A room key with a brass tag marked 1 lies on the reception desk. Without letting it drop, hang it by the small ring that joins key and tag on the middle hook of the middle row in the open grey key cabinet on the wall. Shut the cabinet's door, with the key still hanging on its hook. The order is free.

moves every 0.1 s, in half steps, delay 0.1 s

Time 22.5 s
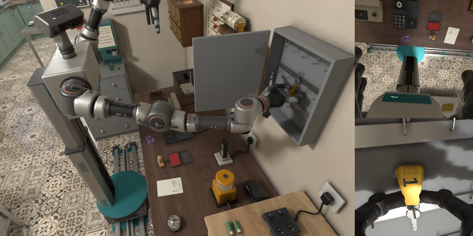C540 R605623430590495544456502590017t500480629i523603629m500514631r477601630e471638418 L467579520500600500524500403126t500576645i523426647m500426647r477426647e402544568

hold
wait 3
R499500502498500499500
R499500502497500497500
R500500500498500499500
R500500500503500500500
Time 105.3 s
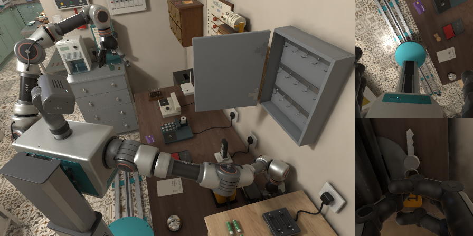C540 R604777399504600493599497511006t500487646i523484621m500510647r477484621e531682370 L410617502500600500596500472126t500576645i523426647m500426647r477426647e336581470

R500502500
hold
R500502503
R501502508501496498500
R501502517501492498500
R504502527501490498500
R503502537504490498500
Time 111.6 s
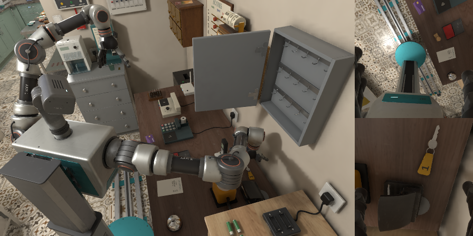C540 R580751436499600500591501541126t500426646i523599632m500572647r477602630e533667368 L410617502500600500596500472126t500576645i523426647m500426647r477426647e336581470

R500500500500472500500t500510499m500489499
R500500500500466500500t500509499m500490499
R500500500500464500500t500507499m500489499
R500500500500464500500t500506500m500488500
R501500498500464500500t500506500m500487500
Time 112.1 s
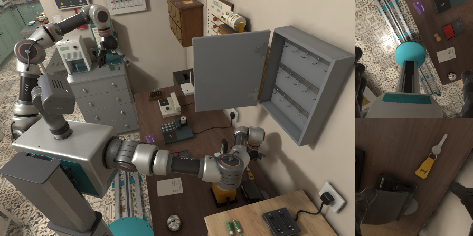C540 R580751436499600500573501568094t500441645i523599633m500553646r477602629e533668368 L410617502500600500596500472126t500576645i523426647m500426647r477426647e336581470

R501500498500462500500t500507500m500487495
R500500500500462500500t500508500m500487490
R500500500500464500500t500509500m500487485
R502500501500464500500t500509499m500489489
R502500501500464500500t500509495m500491493
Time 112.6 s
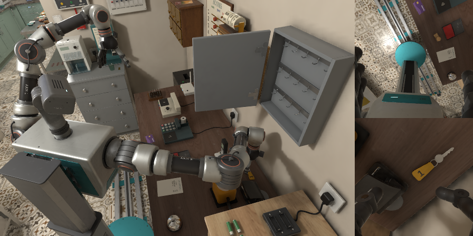C540 R580751436499600500545500590063t500451645i523599633m500532633r477602629e533668369 L410617502500600500596500472126t500576645i523426647m500426647r477426647e336581470

R500500500500464500500t500510492m500497498
R500500500500464500500t500510489m500497499
R501500498500464500500t500511487
R501500498500464500500t500511490
R500500500500464500500t500507497m500496499
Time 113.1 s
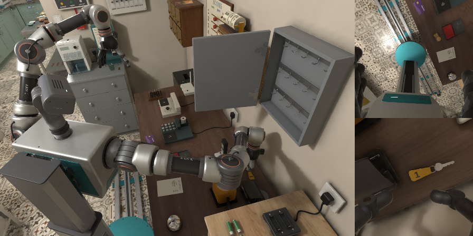C540 R580751436499600500511500599042t500467631i523599633m500527631r477602629e533668369 L410617502500600500596500472126t500576645i523426647m500426647r477426647e336581470

R502500501500464500500t500505502i500501499m500486494r500496503
R502500501500464500500t500496502i500504497m500501500r500501500
R500500500500464500500t500501499m500504502
R500500500500464500500t500502498m500507503
R500500500500464500500t500503498
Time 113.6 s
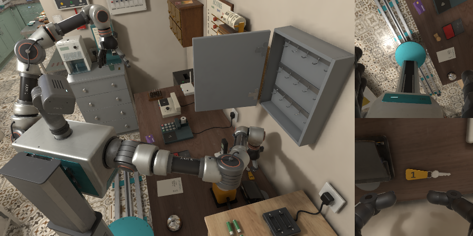C540 R580751436499600499476500597038t500470630i523602630m500525630r477603629e533668369 L410617502500600500596500472126t500576645i523426647m500426647r477426647e336581470

R500500500500464500500m500501500
R500500500500464500500
R502500501500462500500
R502500501500462500500
R500500500500464500500
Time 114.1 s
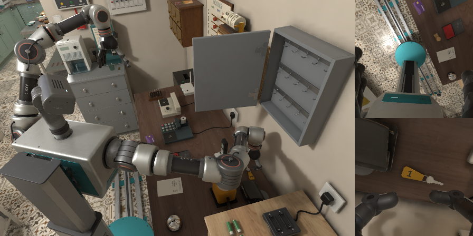C540 R580751436500600499447500585037t500472629i523602629m500526631r477603629e533669369 L410617502500600500596500472126t500576645i523426647m500426647r477426647e336581470

R500500500500464500500
R502502501500464500500
R505504504500464500500
R508506506500464500500
R509510508500464500500
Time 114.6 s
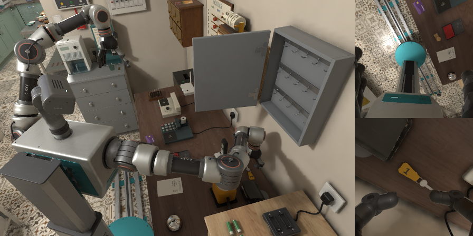C540 R581751437500600499419500559037t500472629i523602629m500526631r477603629e533671370 L410617502500600500596500472126t500576645i523426647m500426647r477426647e336581470

R512512508500464500500
R511512509500464500500
R511512509500464500500
R511514509500464500500
R512512510500464500500
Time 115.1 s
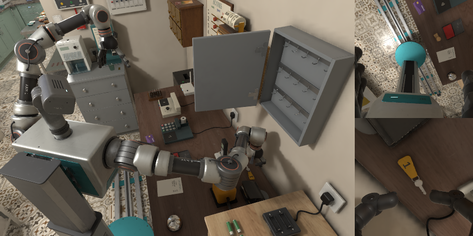C540 R584755439499600499404499528037t500472629i523602629m500526631r477603629e533677374 L410617502500600500596500472126t500576645i523426647m500426647r477426647e336581470

R511512509500464500500
R511512509501464498500
R511512509501464498500
R510508506500470500500
R506508505500480500500
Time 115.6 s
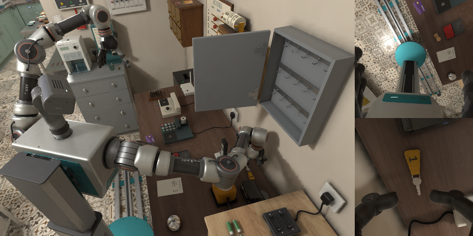C540 R587758442499600500400499495037t500472629i523602629m500526631r477603629e532682379 L410617502500600500596500472126t500576645i523426647m500426647r477426647e336581470

R503504503500490500500
hold
R500500500
hold
R500504500
R500520500
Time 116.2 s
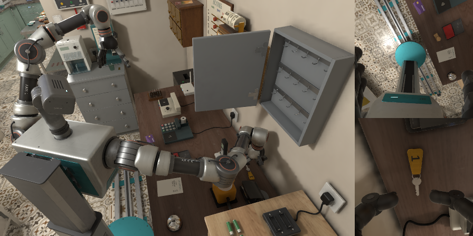C540 R588759442499600500400499490037t500472629i523602629m500526631r477603629e532683380 L410617502500600500596500472126t500576645i523426647m500426647r477426647e336581470

R500538497
R498556496e495518509
R498566496
R500564497
R500558497
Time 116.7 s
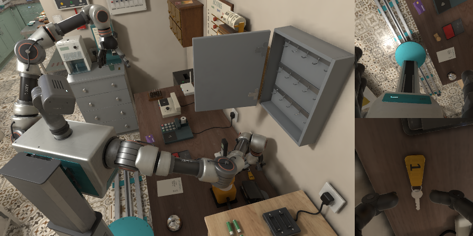C540 R587773441499600500400499490037t500472629i523602629m500526631r477603629e530690383 L410617502500600500596500472126t500576645i523426647m500426647r477426647e336582470

R498546499
R500534500
R500524500
R499516502
R500508500
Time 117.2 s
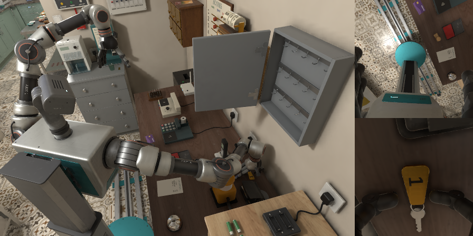C540 R587782441499600500400499490037t500472629i523602629m500526631r477603629e528695387 L410617502500600500596500472126t500576645i523426647m500426647r477426647e336582470

R500506500
R500504500500502500500
hold
hold
Rt500505500m500495500
Rt500511500m500489500
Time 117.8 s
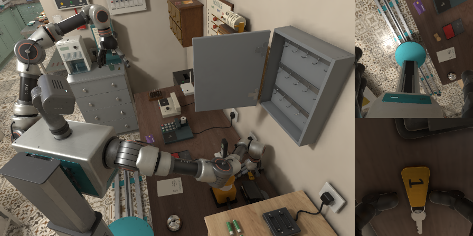C540 R587782441499600500400499491036t500472629i523602629m500526630r477603629e528695387 L410617502500600500596500472126t500576645i523426647m500426647r477426647e336582470

Rt500511500m500488500
Rt500509500m500489500
Rt500507500m500495500
Rt500498499i500499501m500494497r500498501
Rt500506494i500496503m500483489r500494505
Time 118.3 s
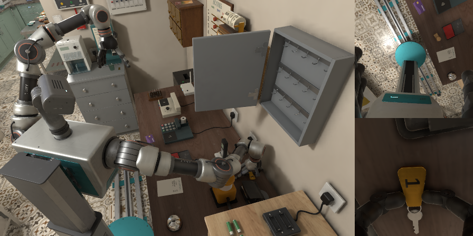C540 R587782441500600500400500491018t500481630i523602629m500517631r477603629e528695387 L410617502500600500596500472126t500576645i523426647m500426647r477426647e336582470

Rt500512490i500494505m500473480r500494505
Rt500515489i500494505m500472479r500494505
Rt500519489i500494505m500470479r500494505
Ri500494505r500494505
Rt500520488i500494505r500494505
